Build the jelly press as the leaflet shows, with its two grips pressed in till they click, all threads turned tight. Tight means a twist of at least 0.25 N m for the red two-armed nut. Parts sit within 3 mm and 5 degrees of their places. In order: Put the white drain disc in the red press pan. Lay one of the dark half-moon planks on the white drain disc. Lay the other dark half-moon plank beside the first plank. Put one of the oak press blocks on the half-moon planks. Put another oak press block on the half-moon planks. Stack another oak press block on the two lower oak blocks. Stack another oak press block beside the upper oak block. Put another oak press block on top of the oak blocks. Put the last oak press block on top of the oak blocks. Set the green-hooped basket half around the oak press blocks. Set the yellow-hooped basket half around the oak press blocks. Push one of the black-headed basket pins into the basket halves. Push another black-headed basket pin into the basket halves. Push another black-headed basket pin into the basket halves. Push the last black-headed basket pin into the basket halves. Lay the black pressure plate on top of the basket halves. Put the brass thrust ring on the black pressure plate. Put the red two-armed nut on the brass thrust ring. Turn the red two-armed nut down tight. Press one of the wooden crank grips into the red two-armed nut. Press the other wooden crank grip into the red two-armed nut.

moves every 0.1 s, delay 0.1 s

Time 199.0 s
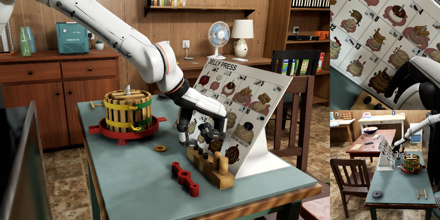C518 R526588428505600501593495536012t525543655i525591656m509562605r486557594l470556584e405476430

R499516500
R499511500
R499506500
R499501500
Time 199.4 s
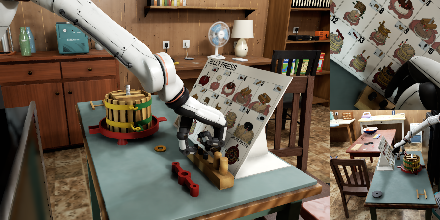C518 R525594428505600501593495536012t525543655i525591656m509562605r486557594l470556584e407478430

hold
hold
Rt500506500i500495500
hold
hold
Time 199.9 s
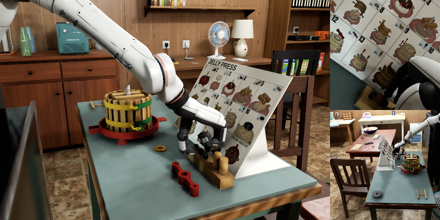C518 R526594428505600501593495536008t525545655i525589656m509562605r486557594l470556584e407478430

Ri501495500
Rt500501500i501495500
Rt500502500
Rt499503500i500495500
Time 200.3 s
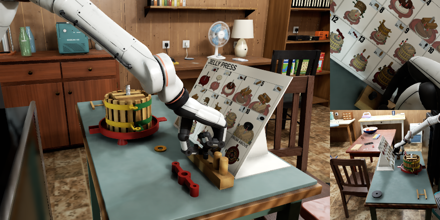C518 R526594428505600501593495537002t525549655i526583657m509562605r486557594l470556584e407478430

Rt500499500i499500500
Rt500501499i500498499m500500499r500500499
Rt501502498i501497498m500500495r500500496l501500496
hold
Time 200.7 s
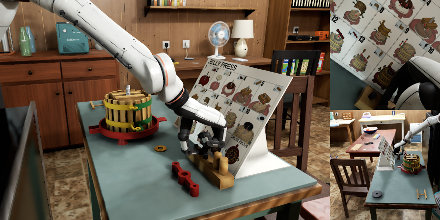C518 R526594428505600501593495537001t524549655i526582657m509562604r486557593l470556584e407478430

Rt500504499i500496499m500500495r500500496l501501496
Rm500500496r500500496l501501496
Ri500497499m500500496r500500496
Rm500500496r500501496l500501497
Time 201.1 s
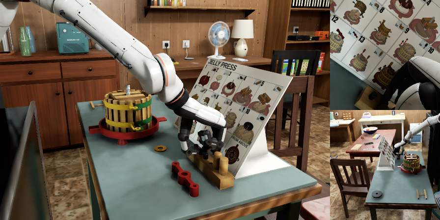C518 R526594428505600501593495537000t524550655i526581657m509562598r486557588l470557578e407478430

R499495500m500500496r500501496l500501497
R499488500
R498478501m500501497r499501497l500501498
R496469502
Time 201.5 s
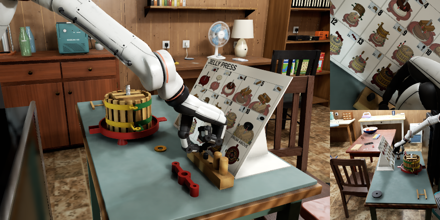C518 R525591428505600501593495536000t524550655i526581657m509562593r486558583l470558575e406477430

R488465508500498500500
R475468516500496500500r500502499
R465472523500495500500
R460475527500494500500
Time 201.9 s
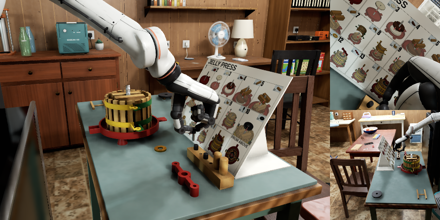C518 R518578433506600501592494540001t524550655i526581657m509563592r486559582l469559574e397471432

R459478527500493501500
R458478528501493502500
R458478528501493502500
R458478527500493501500
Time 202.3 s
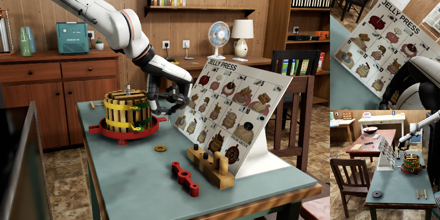C518 R501568445506600501587494548001t524550655i526581657m509563592r486560582l469559574e380462437

R459479527500493501500
R460479527501493502500
R464482524501494502500
R468484521500495502500
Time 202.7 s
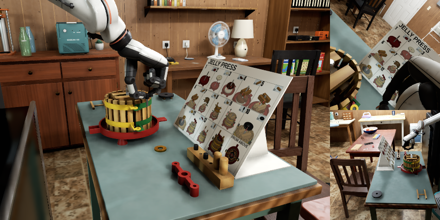C518 R484559456506600502582494557001t524550655i526581657m509563592r486560582l469559574e362458441

R477492515500496502500
R488503508
R496509503501499501500
hold
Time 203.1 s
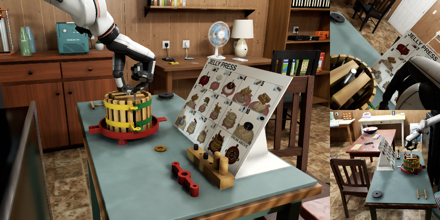C518 R475557462505600501580495560001t524550655i526581657m509563592r486560582l469559574e352457442

hold
hold
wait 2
R500500499
hold
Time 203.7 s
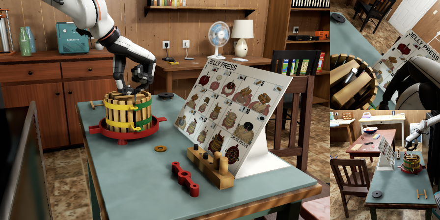C518 R476558462505600502580495560001t524550655i526581657m509563592r486560582l469559574e353457442

R500500500
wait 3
R499502499
R499504499
R499505499
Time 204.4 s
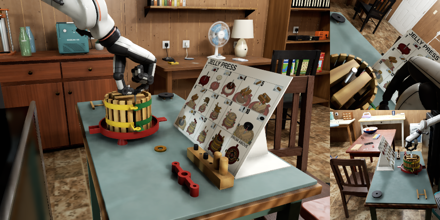C518 R476558462505600502580495560001t524550655i526581657m509563592r486560582l469559574e354457442

R499505499
R499505499
R499505499
R500505499
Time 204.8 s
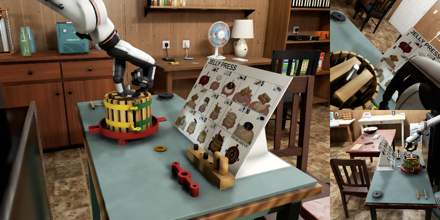C518 R475561461505600502580495560001t524550655i526581657m509563592r486560582l469559574e354457442

R500505499
R500504500
R500503500
R501502500
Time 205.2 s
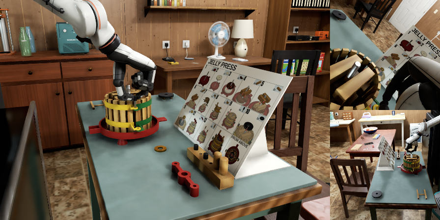C518 R476563461505600502580495560001t524550655i526581657m509563592r486560582l469559574e356457442

R501502500
R500503501
R499505500
R499506500
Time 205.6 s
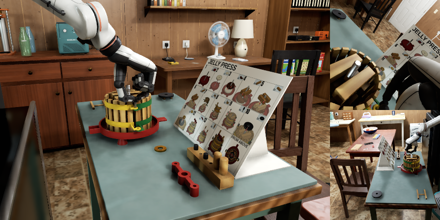C518 R476565461505600502580495560001t524550655i526581657m509563592r486560582l469559574e357457442

R500505500
R500505501
R499505500
R499505500
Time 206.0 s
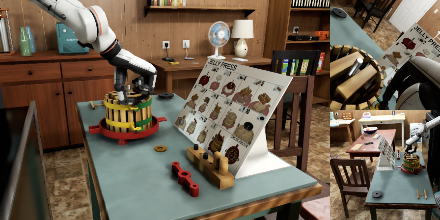C518 R476567461505600502580495560001t524550655i526581657m509563592r486560582l469559574e358457442

R499504500
hold
hold
hold
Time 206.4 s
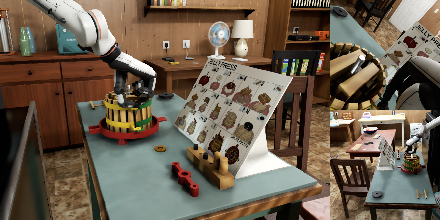C518 R476569461505600502580495560001t524550655i526581657m509563592r486560582l469559574e359457441

Rt501502499i501498499
R500499500t500500499i500499500
R500498500t500499500i500501500
R499497500t500498500i500502500
R499491500t500498500i500503500
